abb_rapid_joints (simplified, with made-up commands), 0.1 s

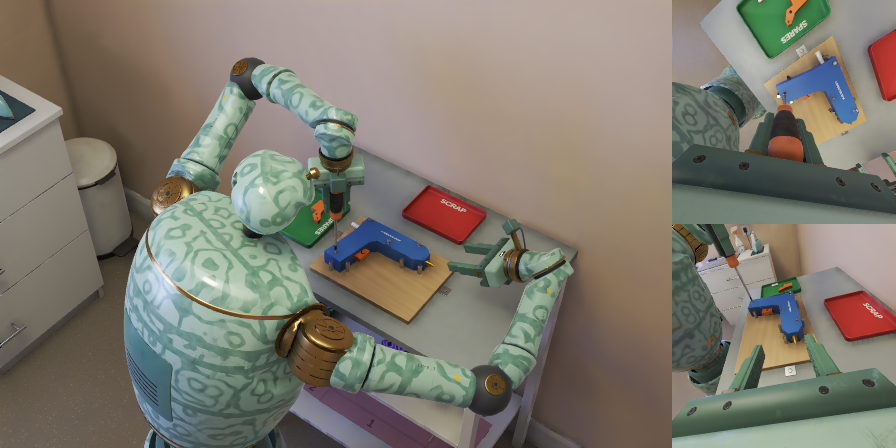R joints 84 45 -53 80 -80 105 -105, 568 -163 119, -25 88 -41, 96 27 -1, 56. L joints 138 24 -84 115 -97 117 -67, 401 59 203, 0 1 -100, 86 -51 -1, 29. Torso joints 149. Base. Camera -445 -1040 1514, 43 56 -70, 79 -61 0
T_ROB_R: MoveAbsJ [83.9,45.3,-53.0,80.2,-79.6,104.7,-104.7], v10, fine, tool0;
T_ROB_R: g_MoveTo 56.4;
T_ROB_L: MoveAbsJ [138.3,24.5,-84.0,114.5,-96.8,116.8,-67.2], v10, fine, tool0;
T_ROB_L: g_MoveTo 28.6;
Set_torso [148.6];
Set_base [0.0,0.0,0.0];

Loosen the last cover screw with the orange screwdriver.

T_ROB_R: MoveAbsJ [83.9,45.3,-53.0,80.2,-79.6,104.7,-104.8], v10, fine, tool0;
T_ROB_L: MoveAbsJ [138.9,24.9,-84.8,115.2,-95.7,115.5,-95.5], v40, fine, tool0;
T_ROB_L: g_MoveTo 0.0;
Set_base [0.1,-0.1,0.0];
